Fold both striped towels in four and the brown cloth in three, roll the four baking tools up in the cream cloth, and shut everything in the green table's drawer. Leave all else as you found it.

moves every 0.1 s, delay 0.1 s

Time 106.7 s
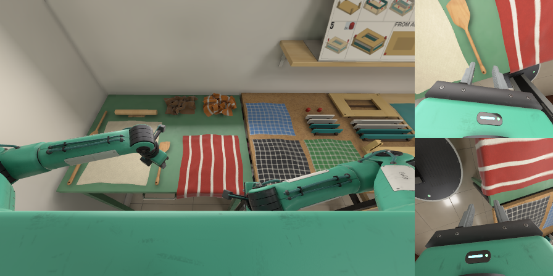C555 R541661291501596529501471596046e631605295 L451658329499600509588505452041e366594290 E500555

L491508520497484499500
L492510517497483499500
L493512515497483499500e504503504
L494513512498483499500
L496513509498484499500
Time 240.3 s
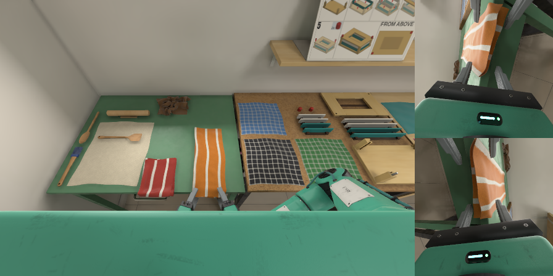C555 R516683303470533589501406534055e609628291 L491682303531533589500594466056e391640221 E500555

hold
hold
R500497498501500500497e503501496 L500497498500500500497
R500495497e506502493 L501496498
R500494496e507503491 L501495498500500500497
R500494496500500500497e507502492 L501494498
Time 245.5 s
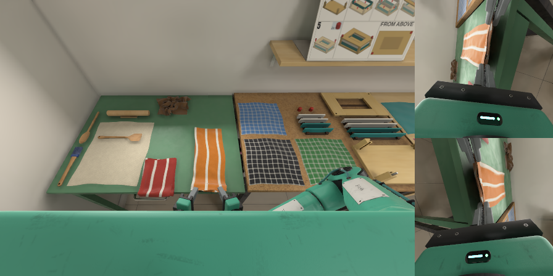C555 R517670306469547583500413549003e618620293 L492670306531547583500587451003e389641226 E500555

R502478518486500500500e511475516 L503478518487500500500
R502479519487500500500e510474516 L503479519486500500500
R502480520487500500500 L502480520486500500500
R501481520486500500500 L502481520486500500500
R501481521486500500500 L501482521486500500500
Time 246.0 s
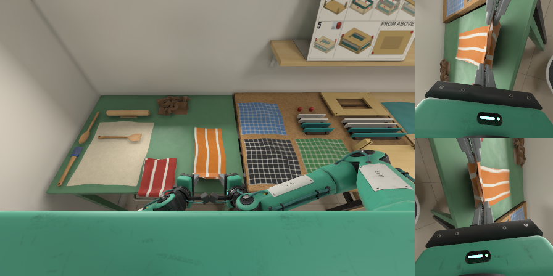C555 R518659316469566568500428570003e624606301 L493659316531566569500572431003e393643244 E500555

R501482522486500500500 L501483521486500500500
R500483522486500500500 L500484522486500500500
R500484522486500500500 L500484523485500500500
R500485523486500500500e502468515 L500485523486500500500
R500487520487500500500e501471513 L500488520488500500500
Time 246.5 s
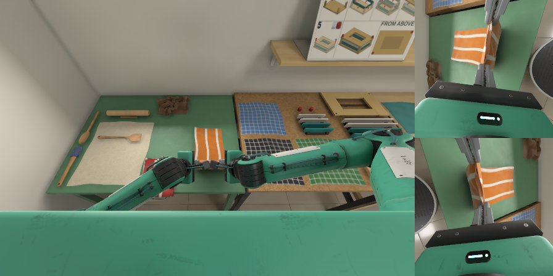C555 R518651326469580551500446584003e626594307 L493651327531580551500554416003e399643261 E500555

R499489517489500500500 L499490517490500500500
R499492513492500500500 L499492513492500500500
R499495509495500500500 L499495509494500500500
R500497504497500500500 L500497504
L500498501
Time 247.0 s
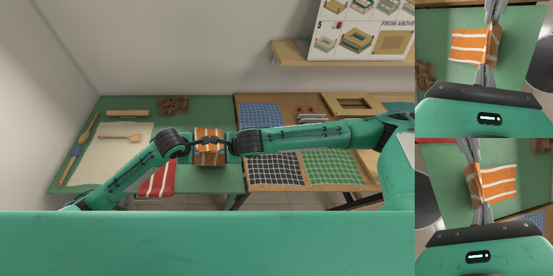C555 R518647335469588536500462592003e626584311 L493646335531588536500538408003e405642273 E500555

hold
hold
B501500500
B509501500
B522504500
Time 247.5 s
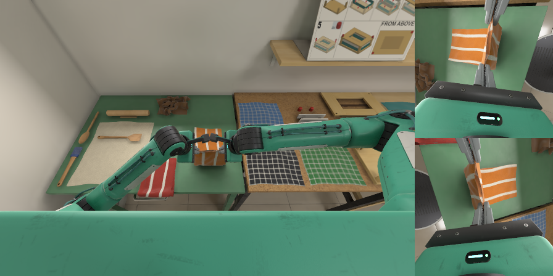C555 R518646335469588535500463593003e626583312 L493646336531588536500538407003e405641274 E500555

B533506500
R498502504 L499502504499500500500 B536507500
L499500501 B531506501
B518503501
hold
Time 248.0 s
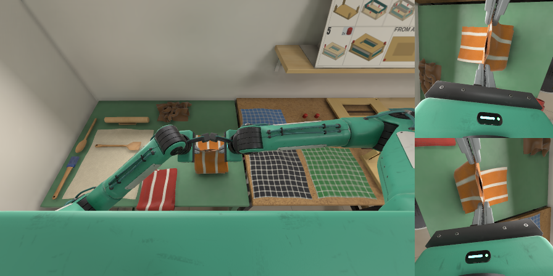C555 R518647335469589535500464593003e626583310 L493647335531588535500537407003e406641273 E500555

hold
hold
hold
hold
hold
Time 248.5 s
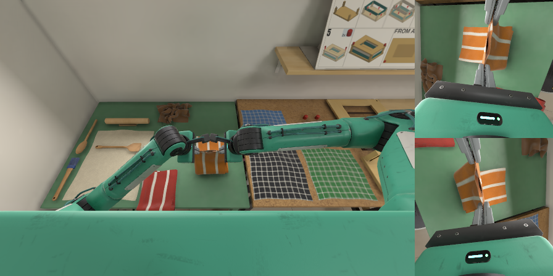C555 R518646336469588535500463593003e626583312 L493646336531588536500538407003e405641275 E500555

hold
hold
hold
hold
hold
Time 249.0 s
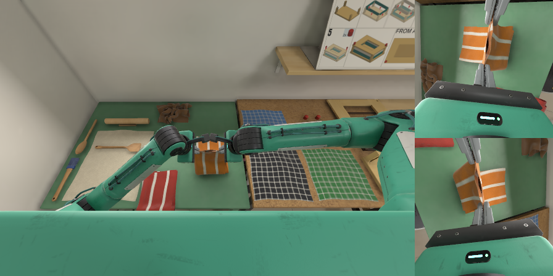C555 R518646335469588535500463593003e626583312 L493646336531588536500538407003e405641274 E500555

hold
hold
hold
R500501502498500500500 L500500502498500500500
R501502506496500500500 L501502506496500500500
R501504511493500500500 L501505511493500500500
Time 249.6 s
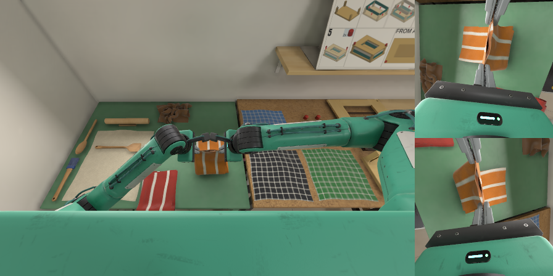C555 R518647337469589533500466594003e626583312 L493646337531589533500535406003e406641276 E500555

R502506513491500500500 L501507514490500500500
R502508517488500500500 L502508518488500500500
R502510519486500500500 L502510520487500500500
R502511520486500500500 L502512521486500500500
R502512520486500500500 L501512521485500500500
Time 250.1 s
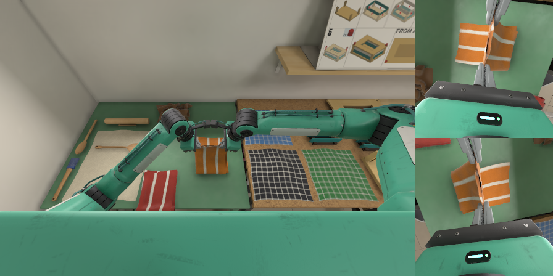C555 R519652345470594515500485599003e624580314 L494651346531594515500516401003e411639283 E500555

R502512520485501501500 L501512520485500500500
R501513519485501500500 L500513519485500500500
R501514518485500500500 L500514518485500500500
R500515518485500500500 L499515518486500500500
R500516517486500500500 L499515517486500500500
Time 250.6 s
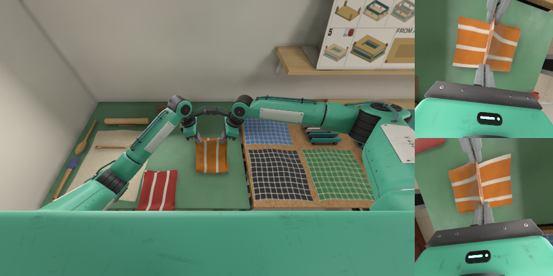C555 R520660357469594485500515599003e615584319 L495660357531594486499485401003e422634295 E500555

R500516517486500500500e472511511 L499515517486500500500
R500516516486500500500 L499516517486500500500
R500517515486500499500 L499517516486499500500
R500518515486500499500 L499517515486499501500
R500517515486500500500 L499517515486500501500
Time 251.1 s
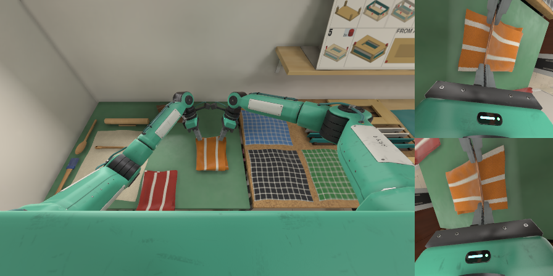C555 R519668365469588463500539592003e602590323 L495668366531587463500461408003e430629304 E500555

R500516512488500500500 L500515513488500500500
R500514510490500499500 L500513510490500500500
R500511506492500499500 L499510506493500500500
R500506504495500500500 L499507504495500501500
R500502501498500500500
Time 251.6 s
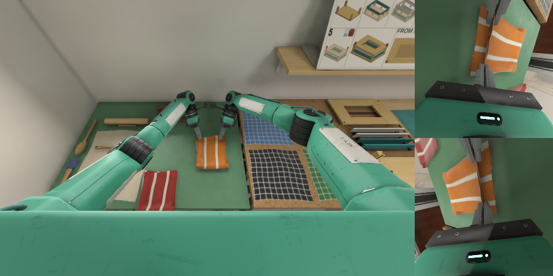C555 R519676371469578446500556583003e583597325 L495676372531578446499444417003e443618314 E500555

hold
L499499498
hold
R500499499
hold
L499498498
hold
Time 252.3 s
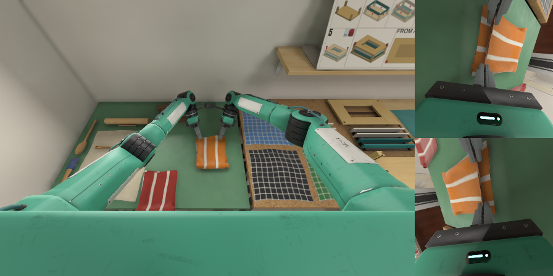C555 R519677371469578446500557582003e580597326 L495676372531578445500443418003e445616316 E500555

hold
hold
R501499499500500500525 L499498499500500500525
hold
hold
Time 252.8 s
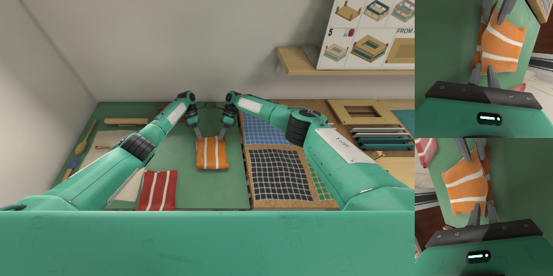C555 R520677371469578446500557582027e580597326 L495676372531578445500443418027e445616316 E500555

L500499498
R499498499 L500499500
R499498502 L500498502
R500498507 L500497506
R500497510 L499497510
R500495512 L499495513
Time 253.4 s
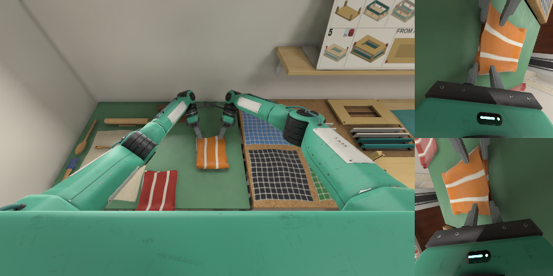C555 R520677373469578445500557582028e577597326 L495676374531578445500443418028e446614318 E500555

R500493515 L500492514
R500490513502500499500 L499489512503500501500
R500486506507499497500 L500486506507501502500
R501484500511499496500e536485505 L499485499510501503500
R501482497513499496500 L500483497513502504500
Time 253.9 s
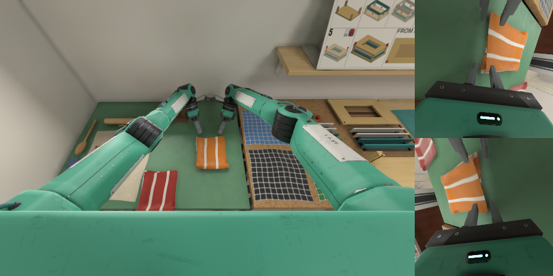C555 R519673380470580448500554584028e571594328 L495672381530580448500446416028e451605322 E500555

R500481498514499496500 L500482497514502504500
R500480498515498496500 L500481497515502504500
R499481497515498496500 L499482497515502504500
R499484497513499496500 L500484496513502503500
R500486497511499497500 L500486496510501503500
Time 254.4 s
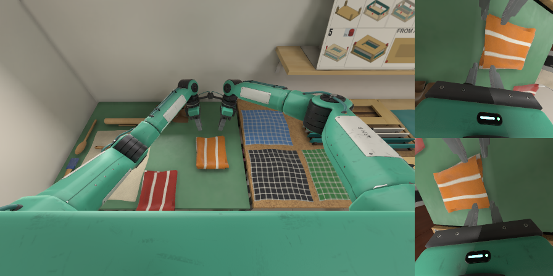C555 R520664379478593470501530595028e591584329 L495663381521593471500470405028e437617315 E500555

R500489497508499498500 L500490497507501502500
R500492498505499499500 L500493498505501501500
R499496498502499499500 L500496498503501501500
hold
L500499499500500500500
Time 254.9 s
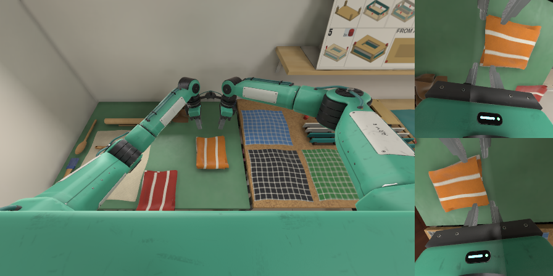C555 R519659379483597483500518598028e596579328 L495659380517597483499483402028e432620313 E500555

hold
R500499498
L499499499500500500540
L500499495501500500540
L502500490501500501540
